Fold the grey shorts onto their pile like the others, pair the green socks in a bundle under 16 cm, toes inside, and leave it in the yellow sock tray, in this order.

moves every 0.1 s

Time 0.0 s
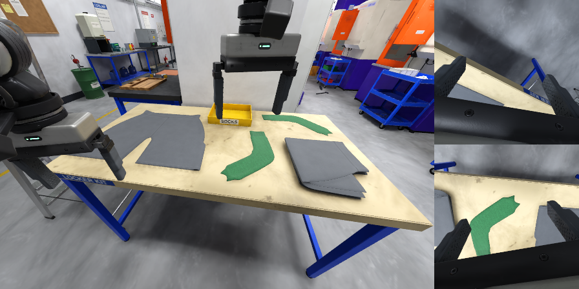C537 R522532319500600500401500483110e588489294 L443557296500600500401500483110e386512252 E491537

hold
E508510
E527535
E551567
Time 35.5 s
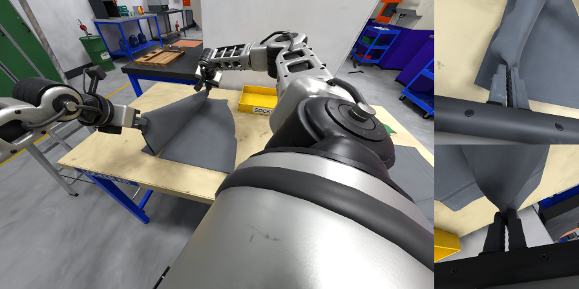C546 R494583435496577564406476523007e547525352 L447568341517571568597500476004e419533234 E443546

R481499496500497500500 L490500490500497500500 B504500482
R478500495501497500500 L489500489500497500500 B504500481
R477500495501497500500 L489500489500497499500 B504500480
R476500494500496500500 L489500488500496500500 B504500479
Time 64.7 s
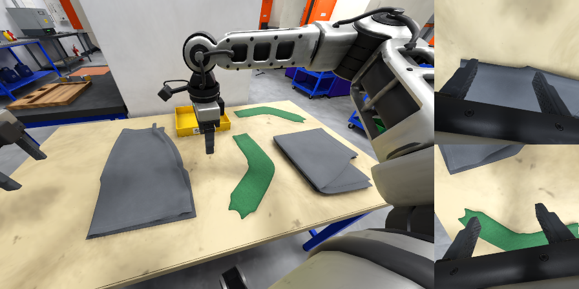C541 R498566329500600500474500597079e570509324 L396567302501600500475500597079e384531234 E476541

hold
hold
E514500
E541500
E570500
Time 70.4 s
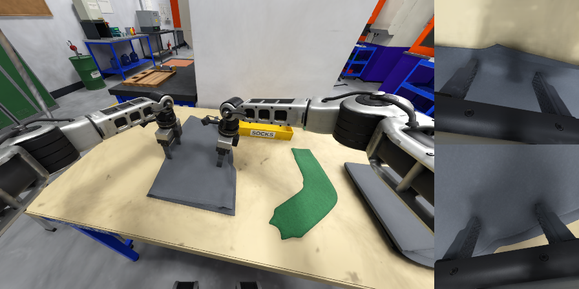C541 R509605351486599502519500598079e572534306 L461605361500600500519499598078e423547299 E500541

hold
L500505500499500500500
hold
R500504501499500500494 L500505500499500500494
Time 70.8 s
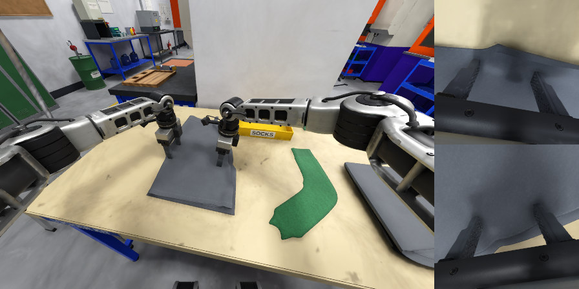C541 R509605351486599503519500598074e572534306 L461605361500600500519500598074e423547299 E500541

hold
R500504500
hold
R500504500500500500494 L499505499500500500494
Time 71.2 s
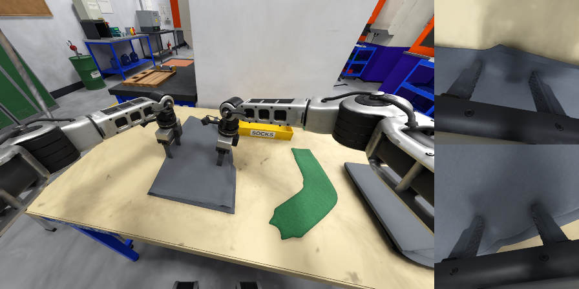C541 R509605351486599502519500598068e572534306 L461605361500600500519500598068e423547299 E500541

hold
hold
hold
R500505500500500500494 L499506500499500500494
hold
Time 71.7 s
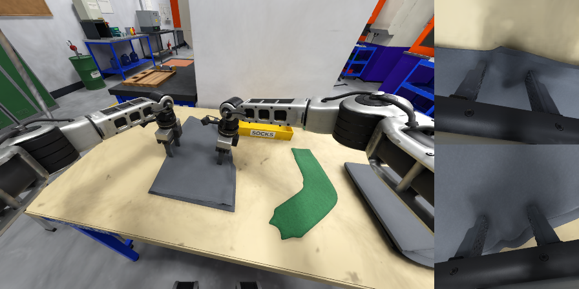C541 R509605351486599503519500598057e572534306 L461606361501600501519499598057e423547299 E500541

hold
hold
R501504500499500500494 L499505499500500501494
hold
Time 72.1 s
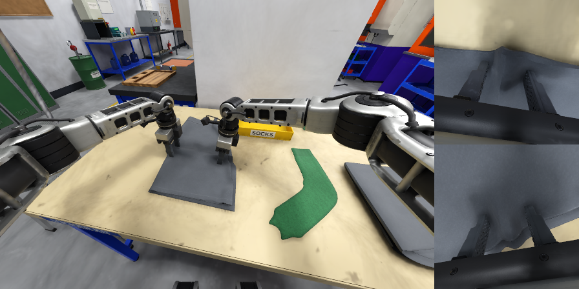C541 R509605351486599502519500598051e572534306 L461605361500600501520499598051e423547299 E500541

R501505500
L500505500
R501505500500501500494 L500505500499500500494
hold
hold
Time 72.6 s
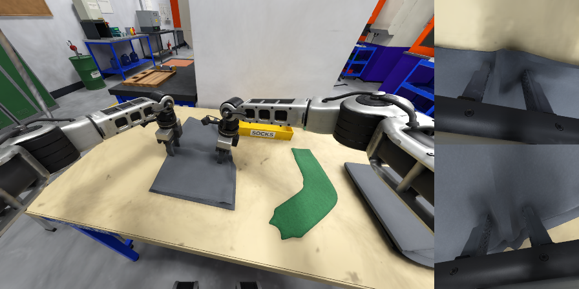C541 R509605351486599503520500598045e572534306 L461606361500600500520500598045e423547299 E500541

hold
R501505500499500499494 L499505500500500500494
hold
L499506500
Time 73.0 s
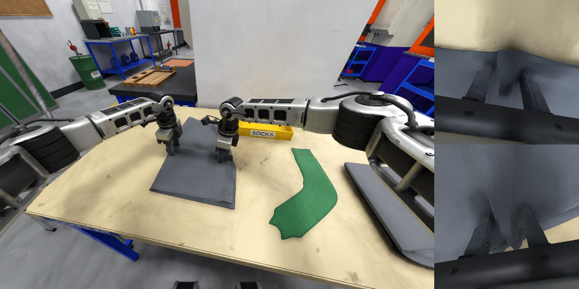C541 R509605351486599502520500598040e572534306 L461606361500600501520499598040e423547299 E500541

R501505500500500500500
R501505500500500500493 L499506500499500500493
hold
hold
hold
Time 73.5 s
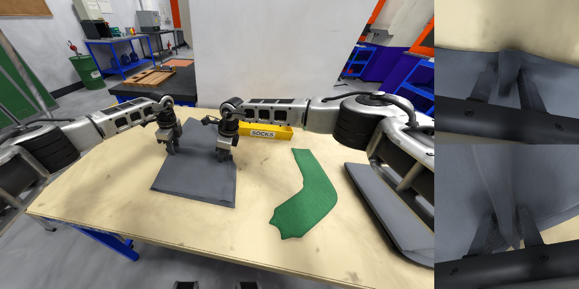C541 R509605351486599503519500598033e572534306 L461606361500600500520500598033e423547299 E500541

R501505500499500500495 L499506500500500500494
hold
L499505499
hold
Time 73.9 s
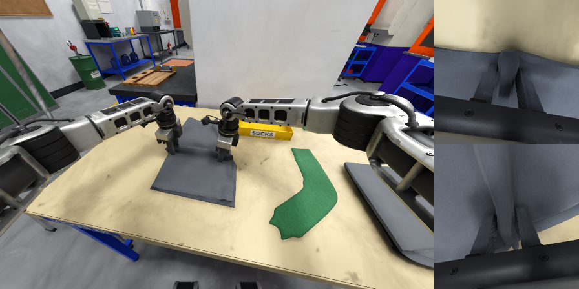C541 R509605351486599503519500598029e572534306 L461605361501600501520499598028e423547299 E500541

R501505500500500499493 L499506500499499501494
hold
R501505500499500500500
hold
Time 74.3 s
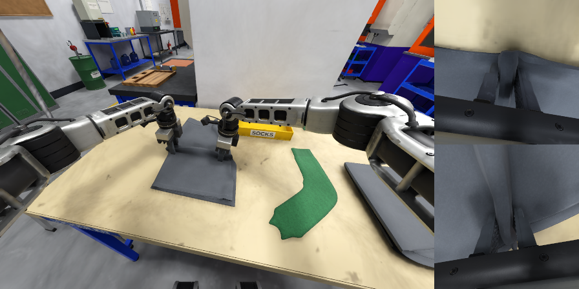C541 R509605351486599503519500598022e572534306 L461605361500600500519500598023e423547299 E500541

R501505500499500500494 L499505500500500500493
hold
hold
hold
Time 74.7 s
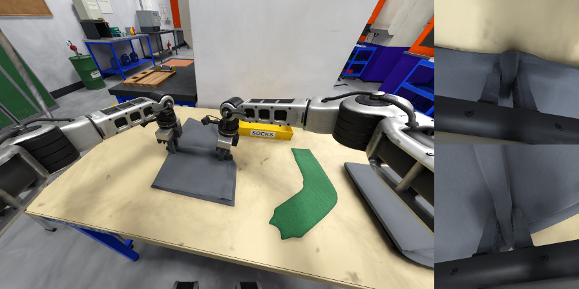C541 R509605351486599503519500598017e572534306 L461605361500600501519499598017e423546299 E500541

R500504499500500500493 L499506500499500500493
hold
R501505500
hold
R500505499499500499493 L499505500500500500493
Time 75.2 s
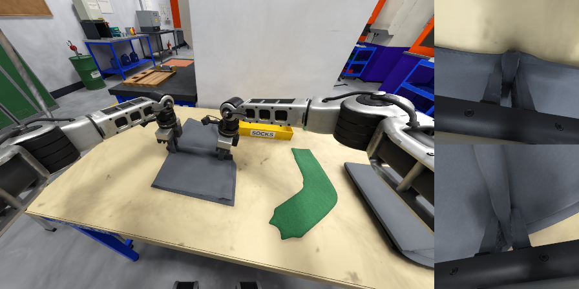C541 R509605351486599503519499598013e572534306 L461605361500600500519500598013e423546299 E500541

R500505499499500499493
R500505499499500500494 L499506500500500500494
R501505499499500500494 L499506499499500500494
R501505499499500500494 L499506500499500500494
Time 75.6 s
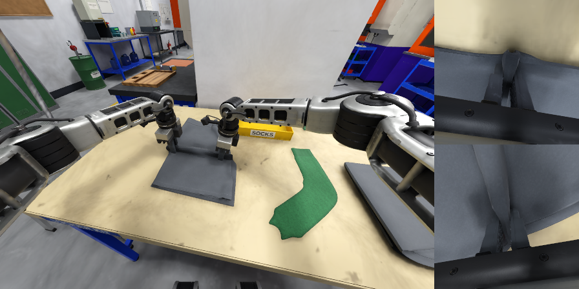C541 R509605351486599503519499598011e572534306 L461605361500600501519499598012e423546299 E500541

hold
L499505500
hold
hold
R500506499
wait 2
R500503499 L499502500
R500500500 L500499500500500500500
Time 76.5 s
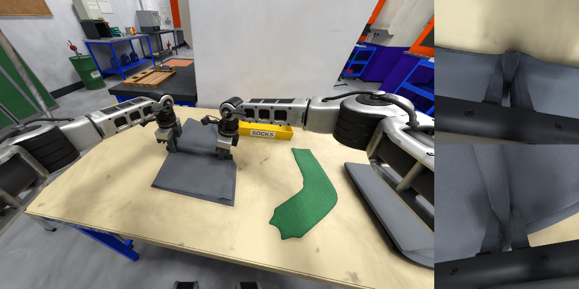C541 R509605351486599503519500598011e572534306 L461605361500600500519500598011e423546299 E500541

R501495500500501499500 L500494500501500500500
R500489500501501499500 L499489500502500500500
R500485500502500499500 L499484500502500500500
R500483500502500499500 L500482500502500500500
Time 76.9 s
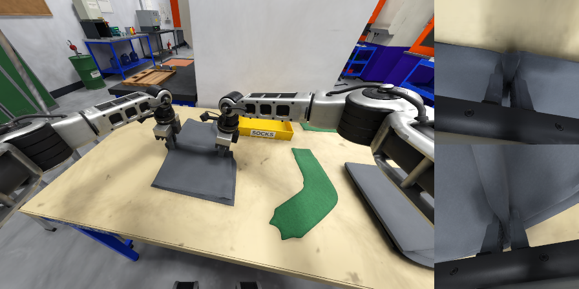C541 R509600351488599505520497598011e573531306 L461600361500600503519497598011e421544299 E500541

R500482501502500498500 L500482500503500500500
R500482501502500498500 L500482500503500500500
R499482500503500499500 L500482500504500499500
R500482500505500499500 L500482500505500499500
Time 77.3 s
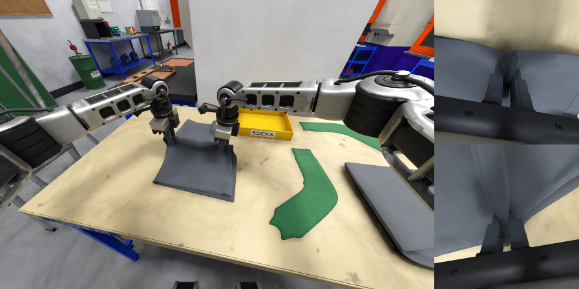C541 R509592351490599509520493598010e573526306 L461592360501600509519491598011e418541298 E500541

R501482501506500499500 L500482500506500499500
R501482501506500499500 L500481501506500499500
R500482500505500499500 L501482500505500498495
R500482500505500498500 L500482500505500498495
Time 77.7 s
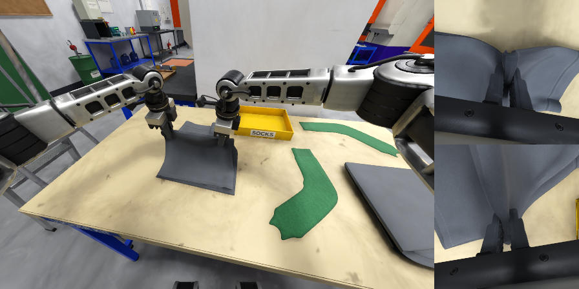C541 R509585351491598517520485597010e575521305 L461585361503599516519484597010e414539296 E500541

R500481500506500498500 L500482500506501499495
R500482499506500499500 L500481500506500499500
R500482499505500499500 L500482499505500499500
R500481500505500499500 L500482499505500499500
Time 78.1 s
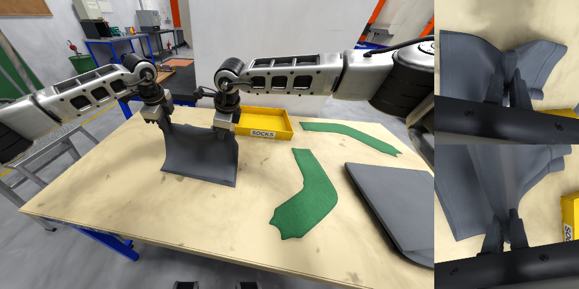C541 R509576351494596526519475595010e576516304 L461576360504597525519475595009e411536294 E500541

R500481500506500499500 L500482499506500499500
R500482499506500499500 L500481499506500499500
R500482498505500499500 L500482499506500499500
R500482499506500499500 L500482499506500498500
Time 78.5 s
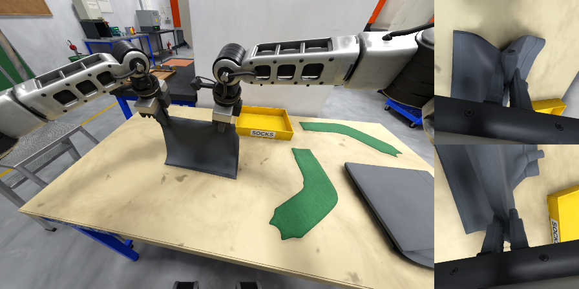C541 R509568351495594535519467592010e578511302 L461568360506594534518466592009e408534292 E500541

R500482499506500498500 L500482498506501498500
R500482498506500498500 L500482498506500499500
R499482497507500499500 L500482497506500499500
R500482497507500499500e501485494 L500482497507500499500
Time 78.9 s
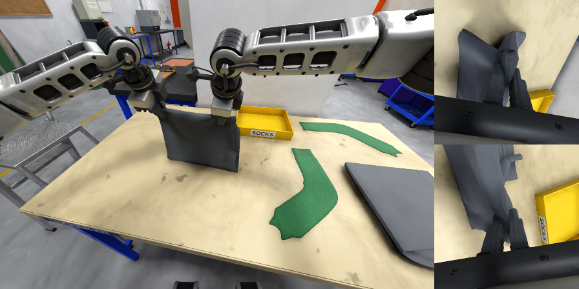C541 R509561350497590543518458589009e578506300 L461561359508591541518458589009e405532290 E500541

R500481496507500498500 L499482496507500498500
R499482495507500498500 L499482495507500498500
R499483495507500499500 L499482495507500499500
R500482495507500499500 L500482495507500499500
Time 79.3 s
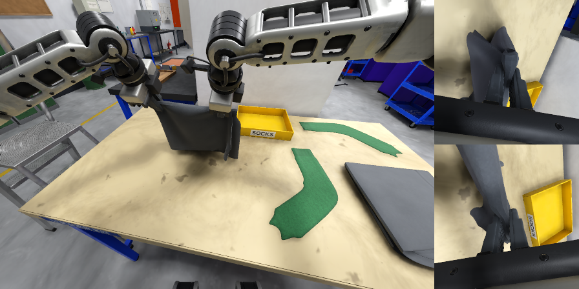C541 R509554348498585552517449584009e578500298 L461553357510586551517448584009e402531288 E500541

R500482494507500498500 L499482495507500499500
R499482494507500498500 L499482494507500498500
R498482494507500498500 L499482493507500498500
R499482494506500499500 L499482493507500499500
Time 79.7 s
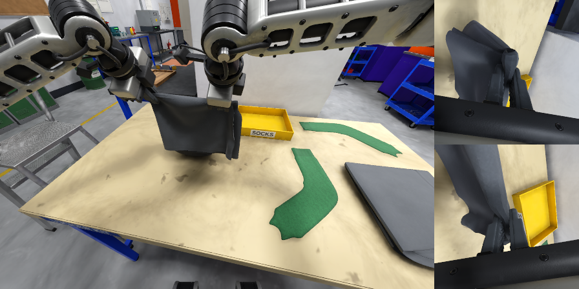C541 R509545345501578562515439577009e578495295 L460545354512579561515438577009e398529285 E500541

R499482494506500499500 L500482494507500499500
R500482494507500498500 L500482494507500499500
R499482493507500498500 L499482494506500499500
R499482493506500499500 L499482494506500499500e495493494
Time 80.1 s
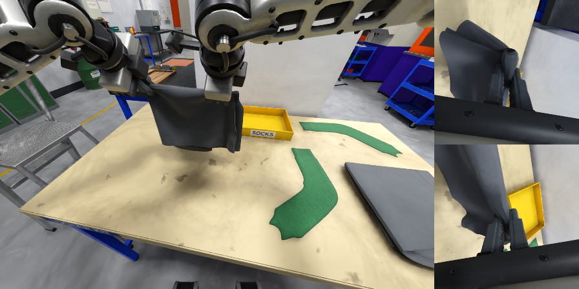C541 R508537343502572569514431571009e578491293 L460537352513572568514431571009e396528282 E500541

R499483494505500499500 L499482494506500499500e494492493
R499483494505500499500 L499483493505501498500
R498484494505500499500 L499485493505501498500
R499487494504500499500 L499487494504500499500
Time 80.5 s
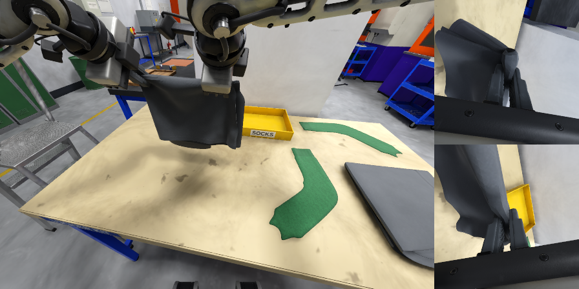C541 R508531340503567574513426566009e578487290 L460531349515567573513426566009e394525279 E500541

R500490496503500499500 L499489496503500500500
R500493497502500499500 L499493497502500500500
R499496498
R499499499501500500500 L500498500
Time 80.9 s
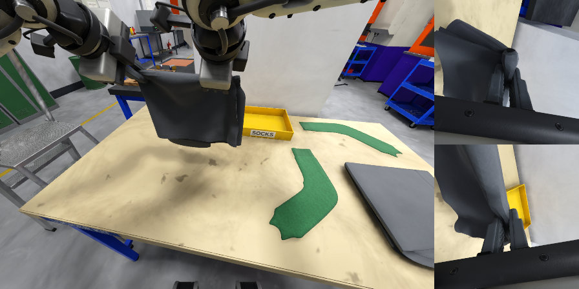C541 R508528339504565576512424564009e577485289 L459528348515565575513424563009e393525279 E500541

hold
L500500500501500500500
hold
hold
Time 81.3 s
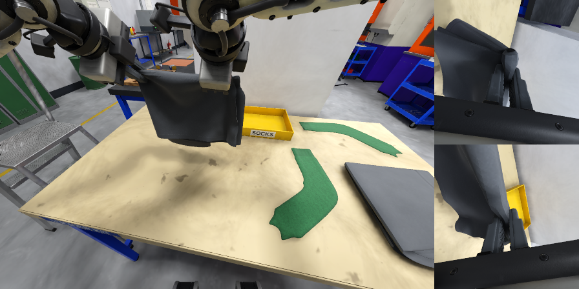C541 R507528339503564576513424564009e577485289 L459528348515564575513423563009e393525279 E500541

hold
hold
hold
hold
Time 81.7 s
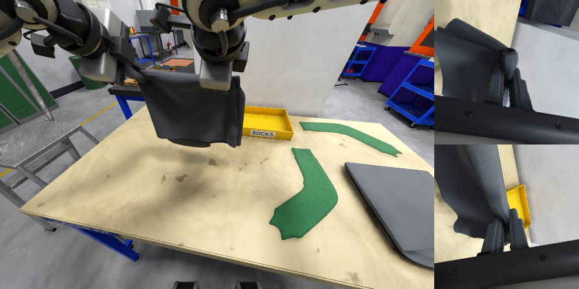C541 R507528339503564576513424564009e577485289 L459528348515564575513423563009e393525279 E500541

hold
hold
hold
hold
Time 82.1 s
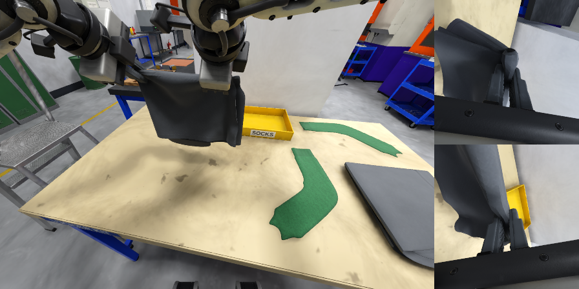C541 R507528339503564576513424564009e577485289 L459528348515564575513423563009e393525279 E500541

hold
hold
hold
hold
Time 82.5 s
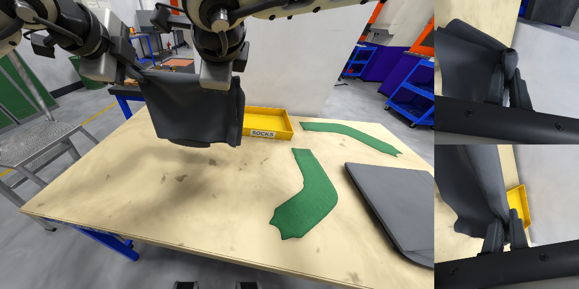C541 R507528339503564576513424564009e577485289 L459528348515564575513423563009e393525279 E500541

hold
hold
hold
hold
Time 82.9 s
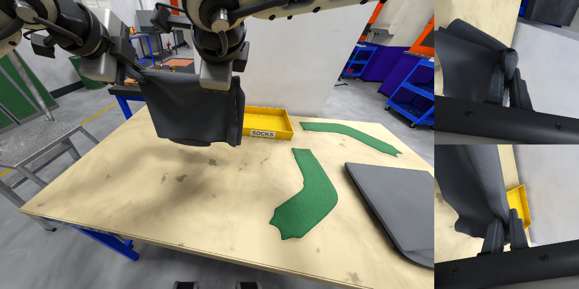C541 R507528339503564576513424564009e577485289 L459528348515564575513423563009e393525279 E500541

B492500500
B479500500
B464500500
B452500500
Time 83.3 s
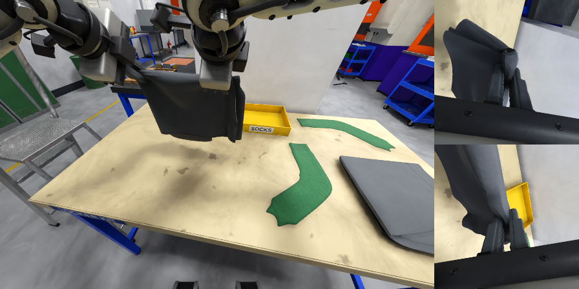C541 R507528339503565576513424564009e577485291 L459528348515564575513424563009e393525281 E500541

L500498498 B445500500
B445500500
B451500500
B461500500
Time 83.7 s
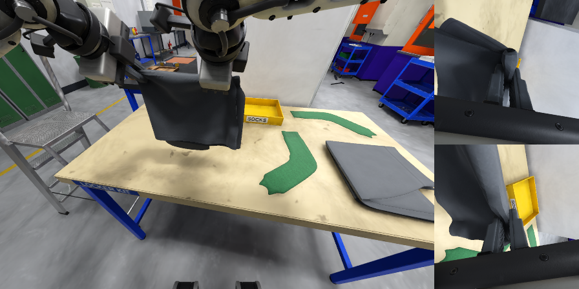C541 R507528339503564577513424563009e577485292 L459527348515564575513423563009e393525281 E500541

B475500500
hold
B500500495
B502500487
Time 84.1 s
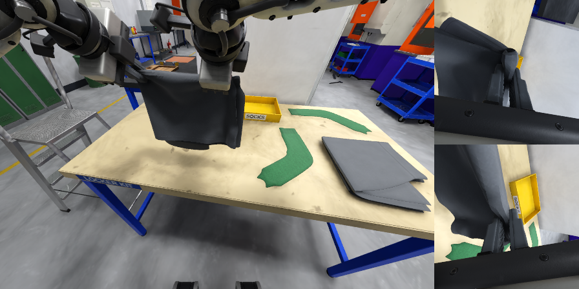C541 R508528339503565576513424564009e577485289 L459528348515564575513423563009e393525277 E500541

B501500477
R501498499 L502499499 B500500468
R501499500 B499500460
B499500452
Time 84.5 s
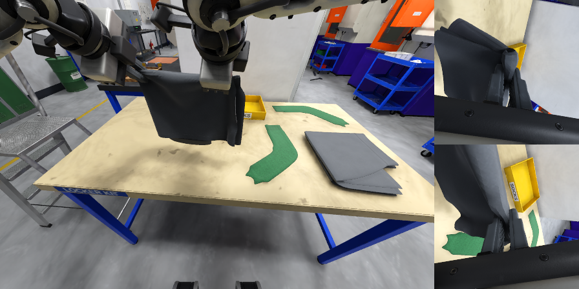C541 R508528339503565576513424564009e576485290 L460528348515564575513423563009e392525277 E500541

R501499499 B499500445
B500500438
R501500500 L501499500 B500500432
B500500427
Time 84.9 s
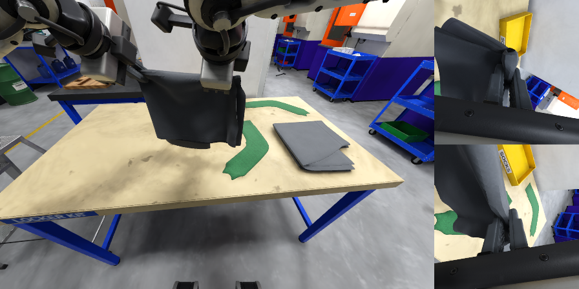C541 R508528339503565576512424564009e576485291 L460528348515564575513424563009e392525276 E500541

B500500424
B500500421
B500500419
B500500418
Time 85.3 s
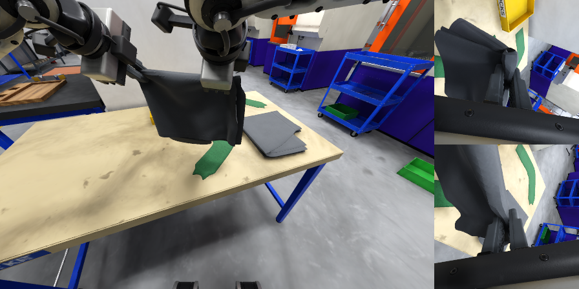C541 R508528339503564576512424564009e575485291 L460528348515564575513423563009e392525275 E500541

B500500419
B500500420
B500500422
B500500425
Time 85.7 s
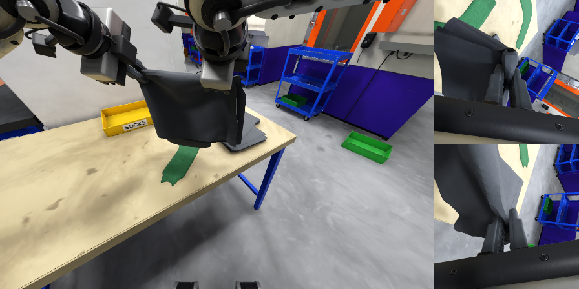C541 R508528339503564576512424564009e576485291 L460528348515564575513423563009e392525276 E500541

B500500430
B500500435
B500500441
B500500447
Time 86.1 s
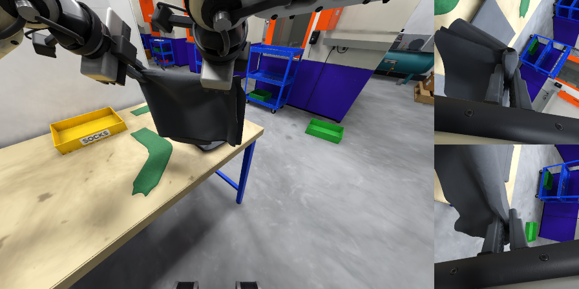C541 R508528339503564576512424564009e576485290 L460528348515564575513423563009e392525277 E500541

B500500455
B500500463
L499500499 B500500472
R499500500 B500500481
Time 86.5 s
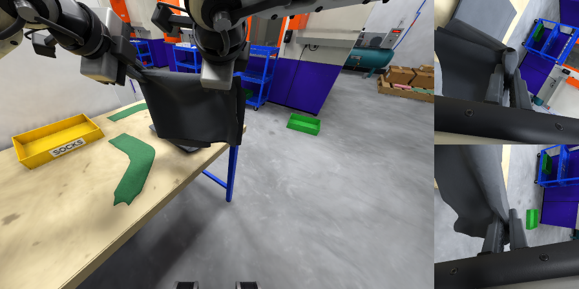C541 R508528339503564576513424564009e577485289 L460528348515564575513423563009e393525278 E500541

B500500490
L498499500 B504500499
R499499499 B513500509
B527500518
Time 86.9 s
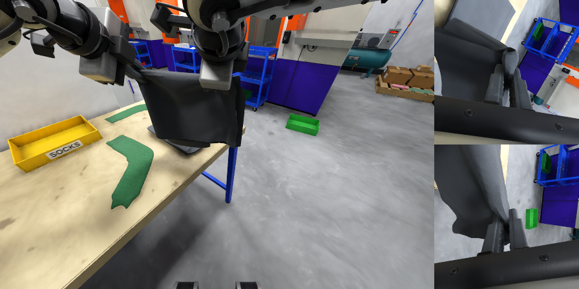C541 R507527339503564577512424563009e578485288 L459527348515564575513423563009e393525279 E500541

B541501527
B552502534
R499501502 L499501501 B558502538
B560502540
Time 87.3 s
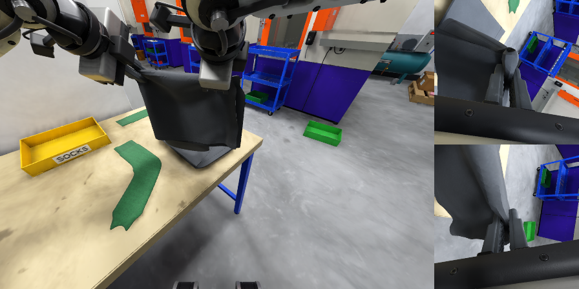C541 R507528339503565576512424564009e578485285 L459528348515564575513423563009e394525277 E500541

B559502539
B555502536
B547501531
B535501524
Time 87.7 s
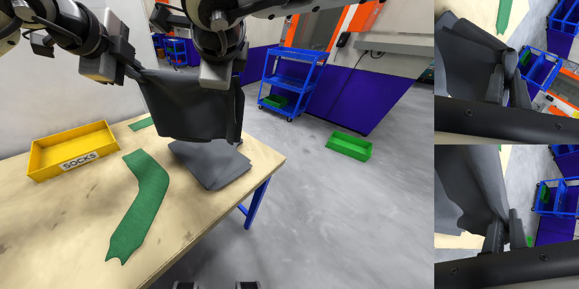C541 R507528339504565576513424564009e578485286 L459528348515564575513424563009e394525277 E500541

B522501515
L501498498
R501498498
hold
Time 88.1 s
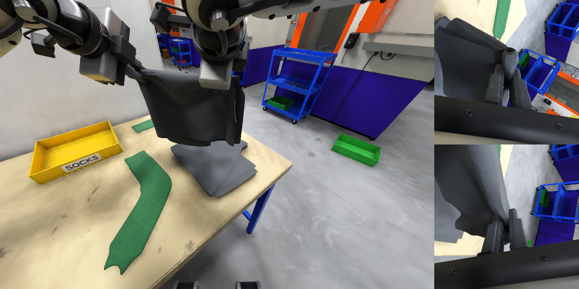C541 R508528339503564576513424564009e577485289 L459527348515564575513423563009e393525279 E500541

hold
hold
hold
hold
